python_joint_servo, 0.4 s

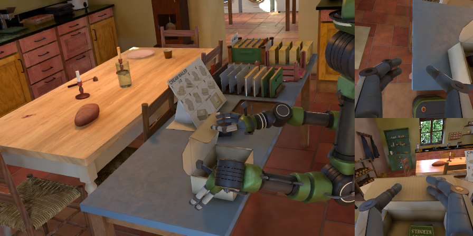R joints -24 -14 117 51 -25 43, 562 -19 245, 100 6 -7, 6 -100 0, 50, tips 0 -34 145, 12 33 146, -12 34 146. L joints 35 -3 117 60 -105 58, 501 329 155, 64 -10 -76, -7 -100 7, 50, tips 0 34 145, 12 -33 147, -12 -33 147. Torso joints 624. Base. Camera 43 1287 915, 43 -81 -41, -90 -42 -11
right.servo_j([-0.422, -0.245, 2.036, 0.892, -0.434, 0.750])
right.gripper.move(0.050)
right.move_thumb(0.000, -0.034, 0.145)
right.move_index(0.012, 0.033, 0.146)
right.move_middle(-0.012, 0.034, 0.146)
left.servo_j([0.614, -0.055, 2.034, 1.054, -1.836, 1.020])
left.gripper.move(0.050)
left.move_thumb(0.000, 0.034, 0.145)
left.move_index(0.012, -0.033, 0.147)
left.move_middle(-0.012, -0.033, 0.147)
torso.move(0.624)
base.move(0.000, 0.000, 0.000)

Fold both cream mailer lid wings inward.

right.servo_j([-0.374, -0.292, 2.034, 1.005, -0.516, 0.670])
right.gripper.move(0.051)
right.move_index(0.012, 0.033, 0.147)
right.move_middle(-0.012, 0.035, 0.147)
left.servo_j([0.583, -0.049, 2.011, 1.083, -1.810, 0.968])
left.gripper.move(0.051)
left.move_middle(-0.012, -0.034, 0.147)
